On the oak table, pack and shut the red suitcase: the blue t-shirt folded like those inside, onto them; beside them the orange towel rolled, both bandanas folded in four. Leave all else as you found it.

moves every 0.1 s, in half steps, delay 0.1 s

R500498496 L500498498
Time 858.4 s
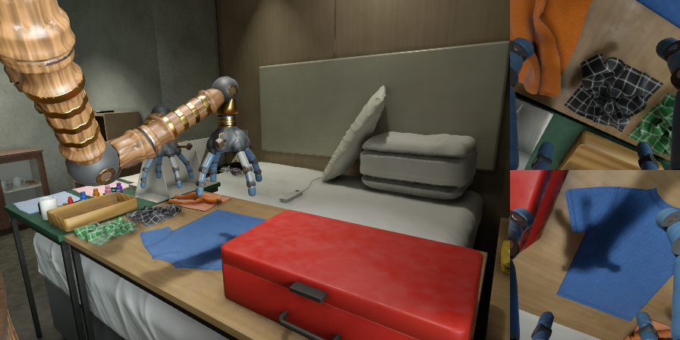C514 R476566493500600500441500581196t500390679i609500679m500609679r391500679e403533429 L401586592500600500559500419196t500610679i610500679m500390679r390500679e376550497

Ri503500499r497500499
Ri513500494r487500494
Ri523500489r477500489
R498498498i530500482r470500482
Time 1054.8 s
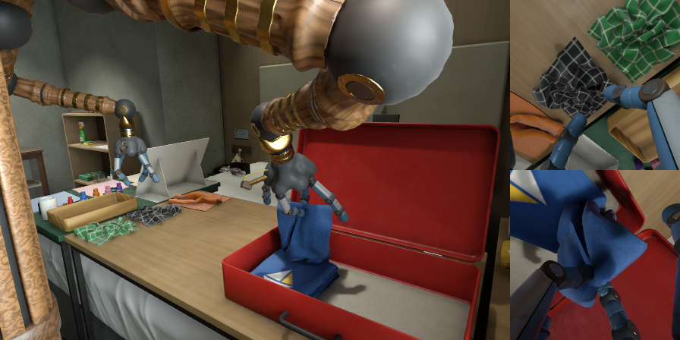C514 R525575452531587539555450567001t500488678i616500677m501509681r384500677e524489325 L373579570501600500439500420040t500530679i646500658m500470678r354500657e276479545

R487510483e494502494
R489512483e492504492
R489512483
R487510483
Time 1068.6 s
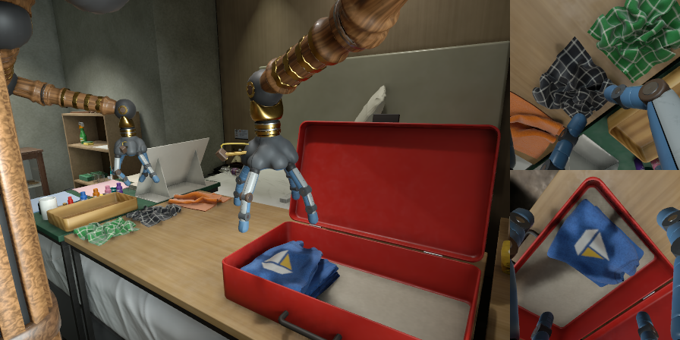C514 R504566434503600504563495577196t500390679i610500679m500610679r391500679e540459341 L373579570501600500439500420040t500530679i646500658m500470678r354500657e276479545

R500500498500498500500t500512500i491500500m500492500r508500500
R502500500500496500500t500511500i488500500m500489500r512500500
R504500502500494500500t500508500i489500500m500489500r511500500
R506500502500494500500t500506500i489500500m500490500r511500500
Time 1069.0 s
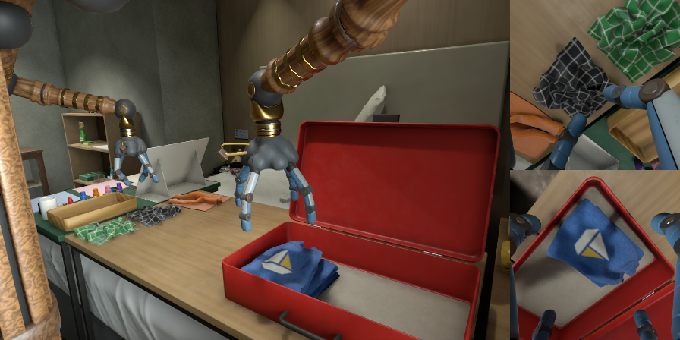C514 R505567434503600504561495579177t500402679i598500679m500599679r402500679e540459341 L373579570501600500439500420040t500530679i646500658m500470678r354500657e276479545

R506500502498492500500t500505500i489500500m500490500r511500500
R506500502498490500500t500505500i489500500m500490500r511500500
R506500504500490500500t500506500i489500500m500490500r511500500
R506500504500490500500t500507500i489500500m500489500r511500500
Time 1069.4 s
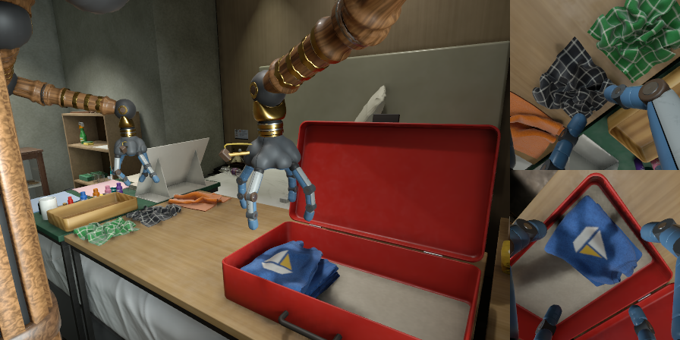C514 R506567435503600503556496583157t500410679i585500679m500586679r415500679e541457343 L373579570501600500439500420040t500530679i646500658m500470678r354500657e276479545

R506502502500490500500t500508500i489500500m500489500r511500500
R508502502500490500500t500508500i489500500m500489500r511500500
R508502504500490500500t500509500i488500500m500489500r512500500
R506504504500490500500t500509500i488500500m500489500r512500500
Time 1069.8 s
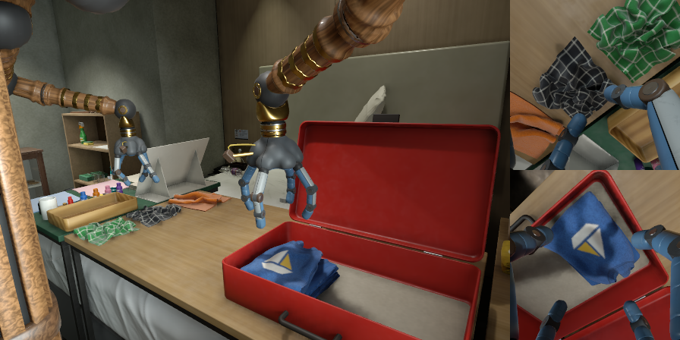C514 R508567437502600503549496587134t500420679i571500679m500573679r429500679e541456345 L373579570501600500439500420040t500530679i646500658m500470678r354500657e276479545

R504504504498490500500t500509500i488500500m500488500r512500500
R506504504498490500500t500509500i488500500m500488500r512500500
R508504504500490500500t500511500i487500500m500487500r512500500
R506504504500490500500t500512500i487500500m500487500r513500500
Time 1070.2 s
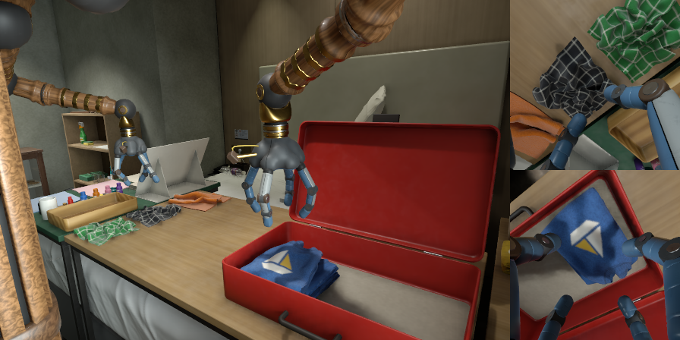C514 R510569438502600502542497591107t500432679i556500679m500559679r444500679e542455347 L373579570501600500439500420040t500530679i646500658m500470678r354500657e276479545

R506504504500490500500t500512500i487500500m500487500r513500500e505494514
R506506504500490500500t500513500i487500500m500487500r513500500e505494518
R506506504500490500500t500513499i487500499m500486499r513500499
R506506504500490500500t500513499i487500499m500486499r513500499
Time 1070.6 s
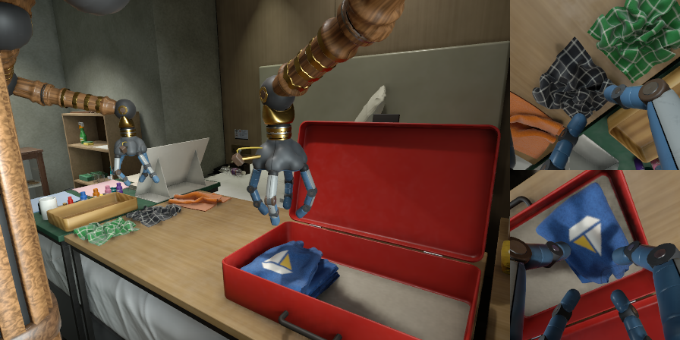C514 R511570440502600502535497594074t500449679i540500679m500542680r459500679e543454350 L373579570501600500439500420040t500530679i646500658m500470678r354500657e275479545

R506506504498490500500t500513500i494500500m500494500r506500500
R506506504498490500500t500511500i496500500m500495500r505500500
R506508504500490500500t500511500i498500500m500496500
R506508504500490500500t500504498i490500496m500489496r510500496
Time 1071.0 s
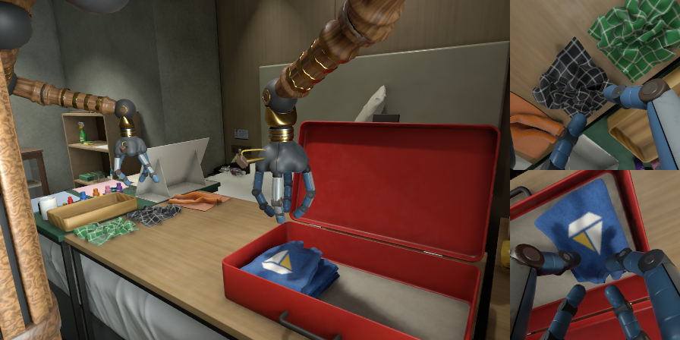C514 R512572441501600501528498596048t500465679i531500679m500532679r469500679e544454353 L373579570501600500439500420040t500530679i646500658m500470678r354500657e275479545

R506506504500490500500t500501500i499500500m500498500r501500500
R508506504500490500500t500502499i498500499m500497499r502500499
R508508504500490500500t500509497i490500496m500490496r510500496
R506508504500492500500t500502501i502500501m500503501r497500501
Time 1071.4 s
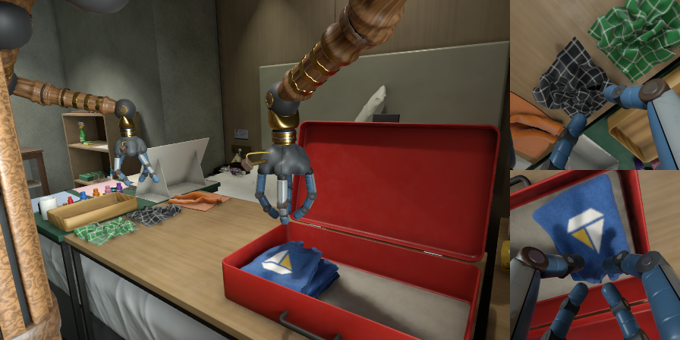C514 R514573442501600501520499598038t500469678i527500677m500526678r473500677e545454355 L373579570501600500439500420040t500530679i646500658m500470678r354500657e275479545

R502506502500494500500t500501500i498500499m500498499r502500499
Rt500497502i508500503m500507503r493500503
Ri505500502m500505502r495500502
R498498498
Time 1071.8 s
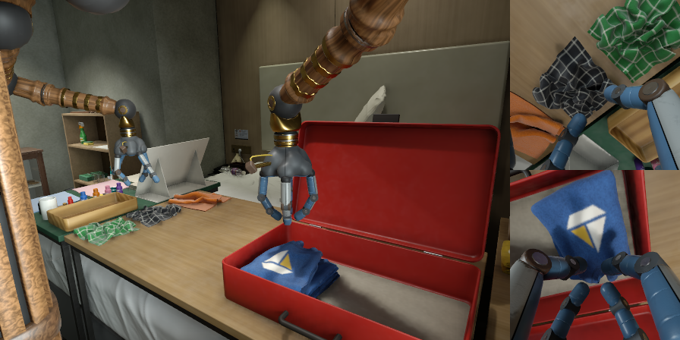C514 R515575443501600501516499599036t500471678i527500678m500526678r474500677e545454356 L373579570501600500439500420040t500530679i646500658m500470678r354500657e275479545

hold
R502504502500496500500
R506508504498492500500
R506510504498490502500
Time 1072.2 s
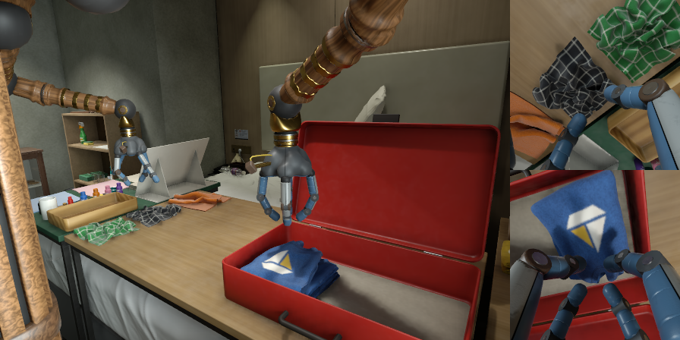C514 R515575444501600501514499599040t500470679i529500679m500530679r470500679e545454357 L373579570501600500439500420040t500530679i646500658m500470678r354500657e275479545

R506510504500490502500
R506510504500490500500
R506510504500490498500
R506510506500490500500
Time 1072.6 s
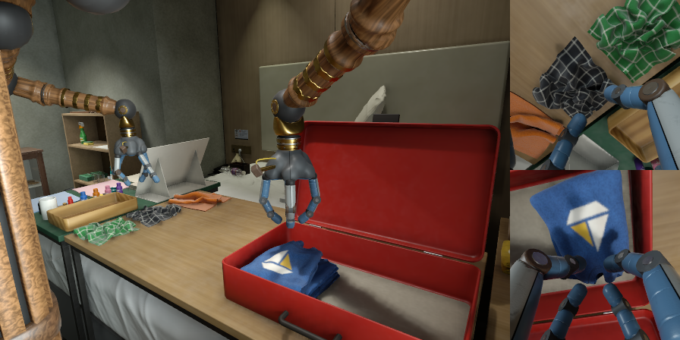C514 R517578445500600500507500600040t500470679i529500679m500530679r470500679e546455360 L373579570501600500439500420040t500530679i646500658m500470678r354500657e275479545

R506510506500490500500
R506512504500492500500e503502518
R506512504500494500500
R504512504500496500500
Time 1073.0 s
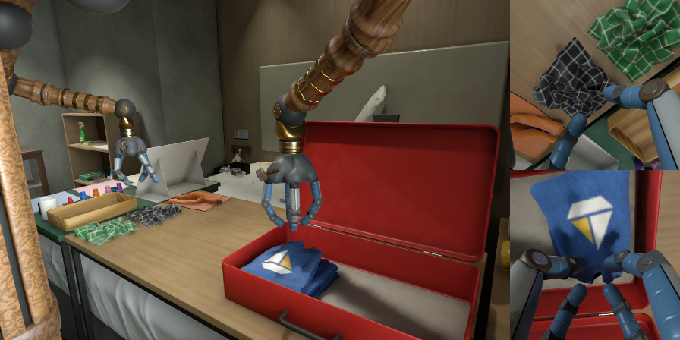C514 R518581446500600500500500600040t500470679i529500679m500530679r470500679e546456363 L373579570501600500439500420040t500530679i646500658m500470678r354500657e275479545

R502514502500496500500
R504516500
R504514502500496500500
R502514504
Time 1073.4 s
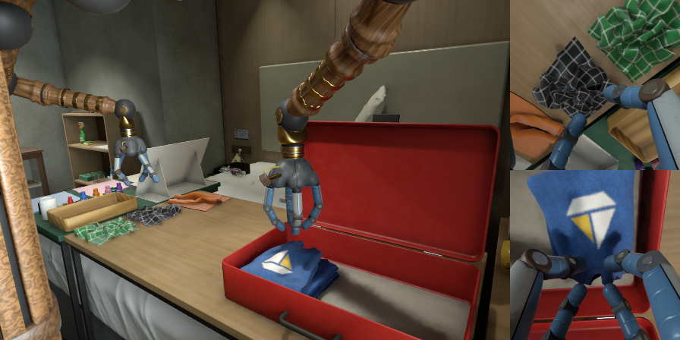C514 R519584447500600499497501600040t500470679i529500679m500530679r470500679e546458364 L373579570501600500439500420040t500530679i646500658m500470678r354500657e275479545

R502514502502498498500
R504514502502496498500
R502514502500496500500
R502516502
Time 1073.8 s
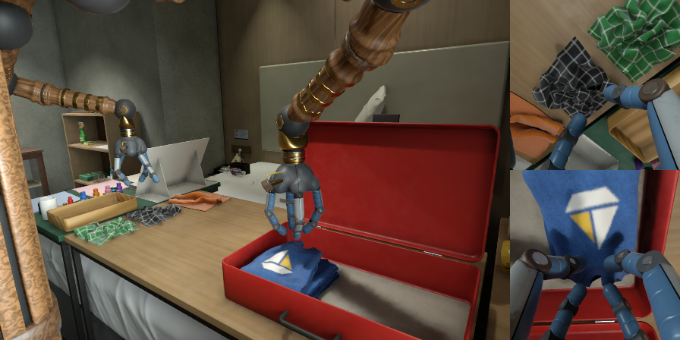C514 R520587448500600500494500600040t500470679i529500679m500530679r470500679e546460365 L373579570501600500439500420040t500530679i646500658m500470678r354500657e275479545

R502516502500498500500
R502514500
R502514500500496500500
R502514502
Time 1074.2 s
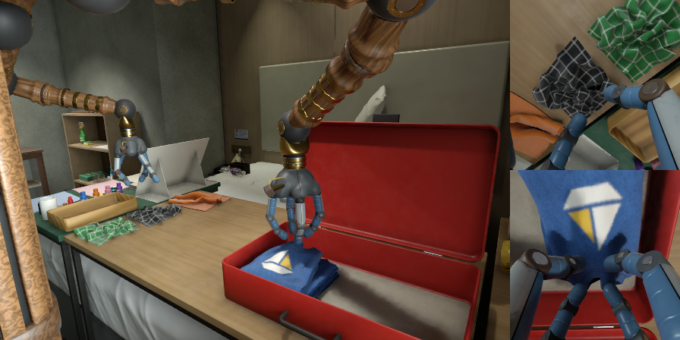C514 R520591449500600499493501600040t500470679i529500679m500530679r470500679e546463367 L373579570501600500439500420040t500530679i646500658m500470678r354500657e275479545

R502514502500498500500
R502512502502498500500e499508512
R502512502502496500500e501502512
R500508500e502502510
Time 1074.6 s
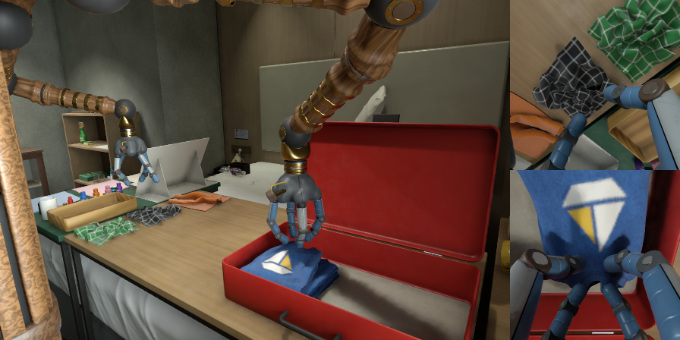C514 R521594450500600500490500600040t500470679i529500679m500530679r470500679e546464368 L373579570501600500439500420040t500530679i646500658m500470678r354500657e275479545

R500504498e500506506
R500502498
hold
hold
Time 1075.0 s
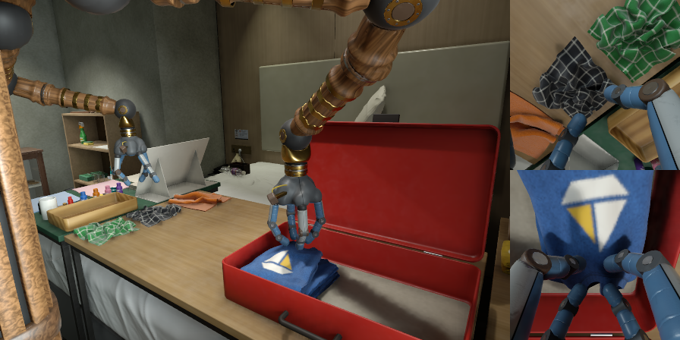C514 R521595450500600500489500599040t500470679i529500679m500530679r470500679e546465369 L373579570501600500439500420040t500530679i646500658m500470678r354500657e275479545

R500498498
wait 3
R498502498
R498506498
R500508498
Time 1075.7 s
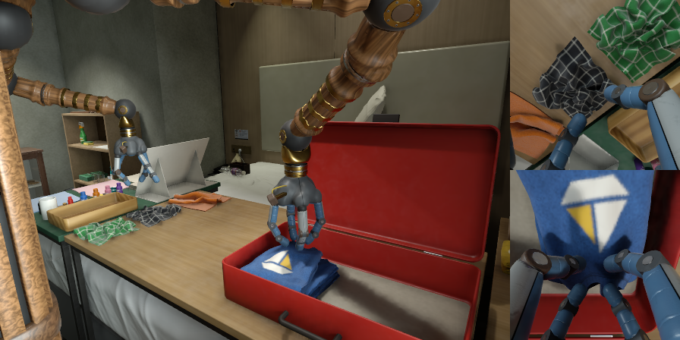C514 R521596450500600500490500599040t500470679i529500679m500530679r470500679e546465369 L373579570501600500439500420040t500530679i646500658m500470678r354500657e275479545

R500510498
R500510498
R498510500
R498510500
